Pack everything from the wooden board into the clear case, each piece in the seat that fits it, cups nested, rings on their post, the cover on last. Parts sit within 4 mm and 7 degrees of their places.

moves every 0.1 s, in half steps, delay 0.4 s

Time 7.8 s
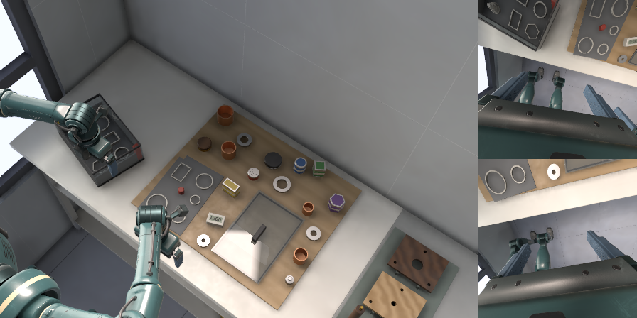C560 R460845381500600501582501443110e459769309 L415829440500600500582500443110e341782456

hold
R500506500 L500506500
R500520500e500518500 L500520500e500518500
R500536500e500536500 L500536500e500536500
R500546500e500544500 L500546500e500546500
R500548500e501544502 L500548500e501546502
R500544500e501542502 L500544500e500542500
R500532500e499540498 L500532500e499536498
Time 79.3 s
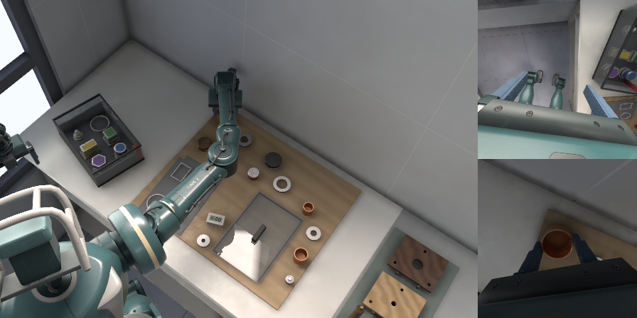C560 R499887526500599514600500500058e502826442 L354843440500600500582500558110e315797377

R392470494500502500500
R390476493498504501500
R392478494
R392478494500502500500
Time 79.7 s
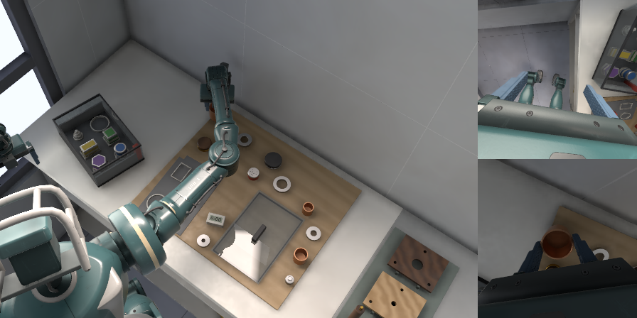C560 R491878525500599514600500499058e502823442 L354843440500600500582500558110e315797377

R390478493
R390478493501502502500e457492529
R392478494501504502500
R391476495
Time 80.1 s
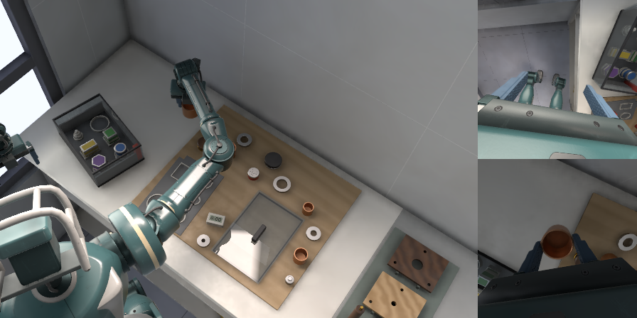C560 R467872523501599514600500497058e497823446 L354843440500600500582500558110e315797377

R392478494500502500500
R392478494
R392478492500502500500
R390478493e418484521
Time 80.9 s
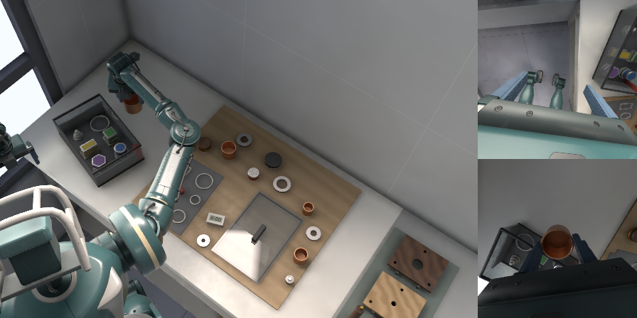C560 R420862519501599515600500493058e472821458 L354843440500600500582500558110e315797377

R455542498
R483558499
R496562499
R500564500
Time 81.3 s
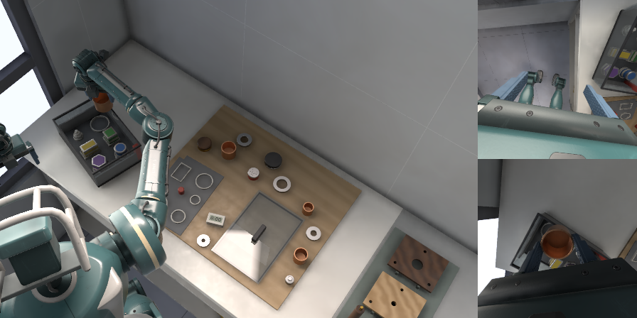C560 R396859518501599515600500491058e453818461 L354843440500600500582500558110e315797377

R500562500e504522499
R500554500
R500540500
R500522500
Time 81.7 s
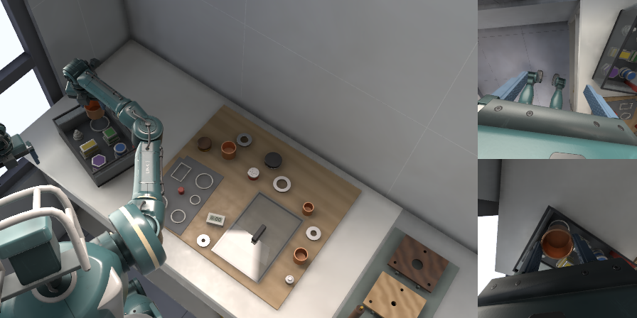C560 R390870517501599515600500491058e448823461 L354843440500600500582500558110e315797377

R500506500
hold
hold
hold
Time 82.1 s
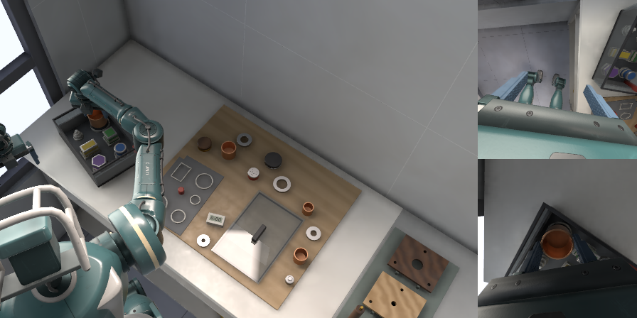C560 R390882517501599515600500491058e448828460 L354843440500600500582500558110e315797377

hold
hold
hold
R500500500500502500500
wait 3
R502502499
R502504499
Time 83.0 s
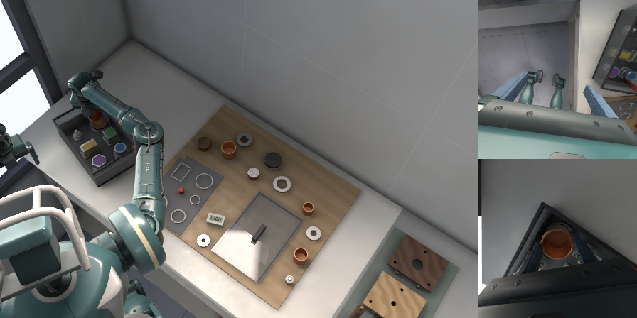C560 R390883517501599515600501491058e448828460 L354843440500600500582500558110e315797377

R502506499
R500508500
R500510500
R500510500
R500508500
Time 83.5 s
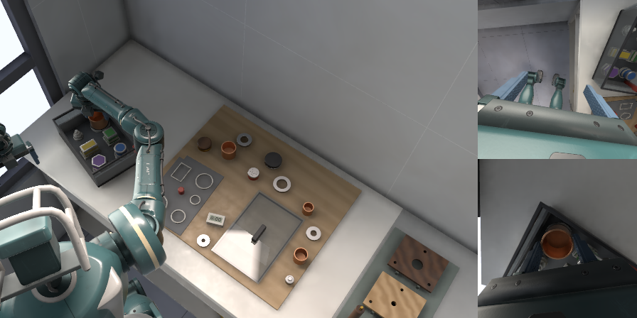C560 R390883517501599515600501490058e448828460 L354843440500600500582500558110e315797377

R500506500
R500504500
hold
hold
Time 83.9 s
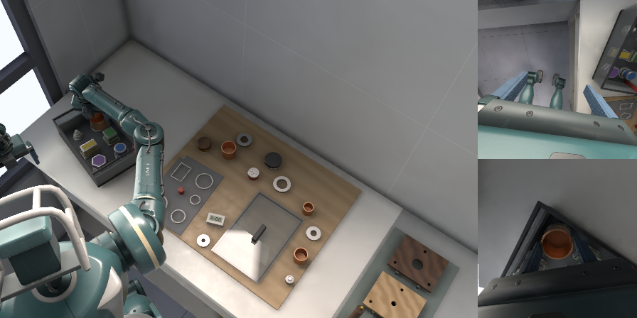C560 R390886517501599515600501490058e448829460 L354843440500600500582500558110e315797377

R500500500500500500506
hold
hold
hold
hold
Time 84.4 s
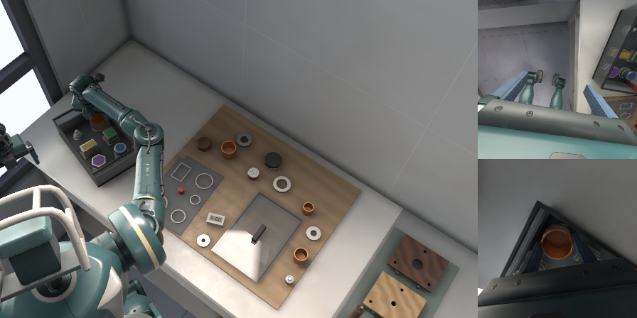C560 R390886517501599515600501490058e448830460 L354843440500600500582500558110e315797377

hold
R500486500
R500468500
R500442500
R504424499
R525420494
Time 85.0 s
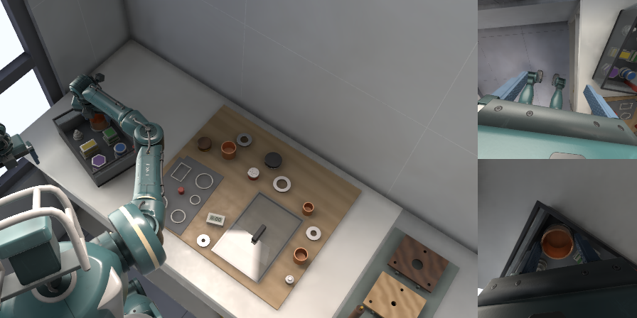C560 R390886517501599515600501490064e448830460 L354843440500600500582500558110e315797377

R552430487498500501503e558468502
R582460481496500501500e585480497
R601488474496500499500
R609504472494500500500
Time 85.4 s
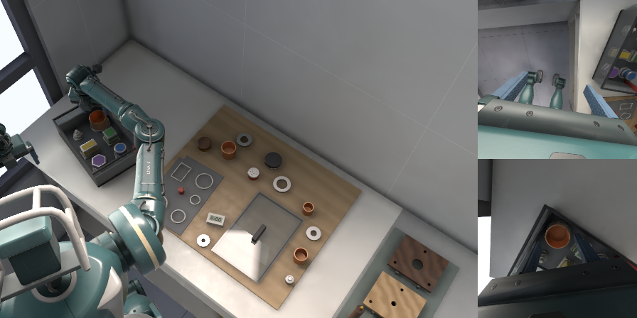C560 R391875517501599515600501490064e449825461 L354843440500600500582500558110e315797377

R609508472
R607510472496500499500
R607508472496500499500
R607508472494500500500
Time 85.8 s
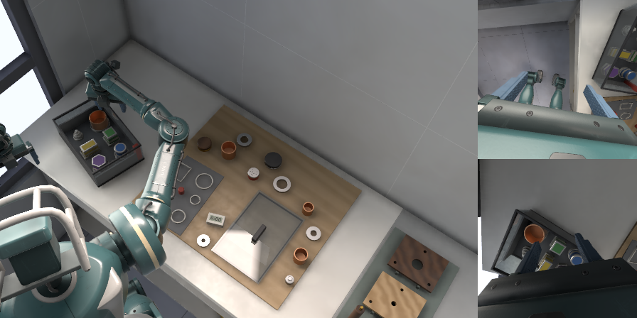C560 R410866512501599513600500490067e466821459 L354843440500600500582500558110e315797377

R609508472
R609508472496500499500
R607508472496500499500
R607508472496500499500
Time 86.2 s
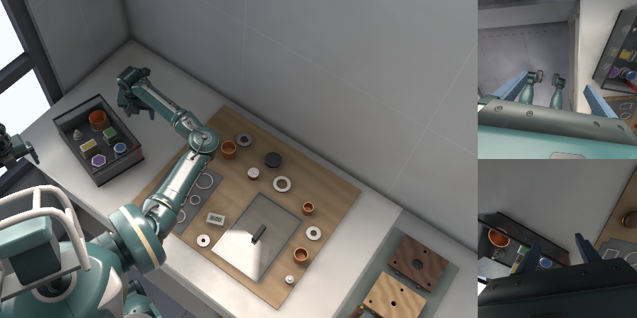C560 R434868507501599510600500490067e487823452 L354843440500600500582500558110e315797377

R609508472496500501500
R609508472496500501500
R609510472496500499500
R607510472496500499500
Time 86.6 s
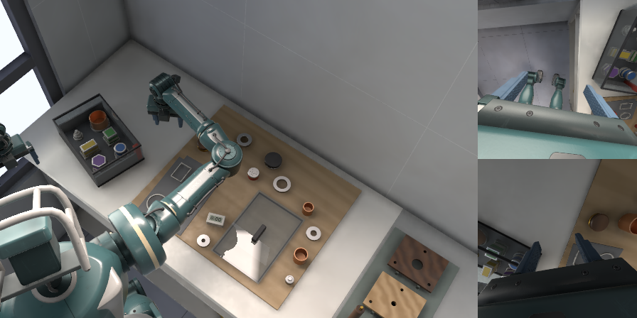C560 R457870501501600507600500490067e504822440 L354843440500600500582500558110e315797377

R605510473496500499500e534496451
R603518474496500499500e526500453
R593528475496500499500
R562536483
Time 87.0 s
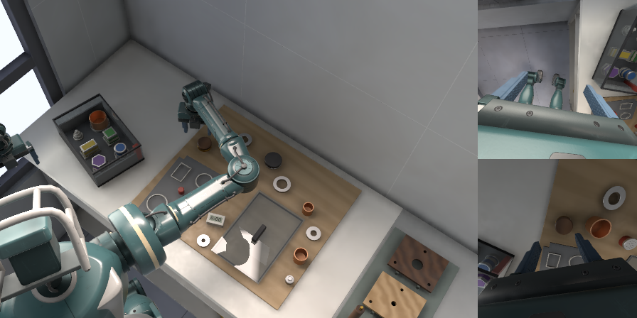C560 R481872495500600504600500491067e515820427 L354843440500600500582500558110e315797377

R527534493
R508522499
hold
hold
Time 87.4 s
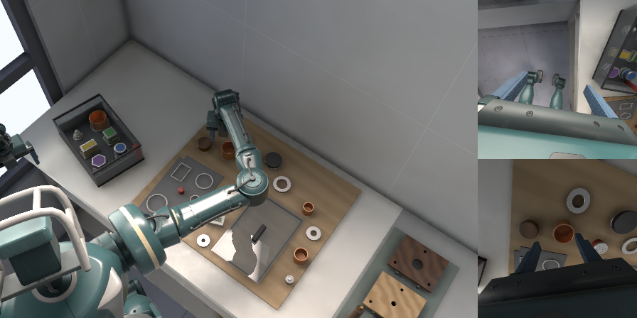C560 R502877490500600500600500491067e521819417 L354843440500600500582500558110e315797377

hold
hold
hold
hold
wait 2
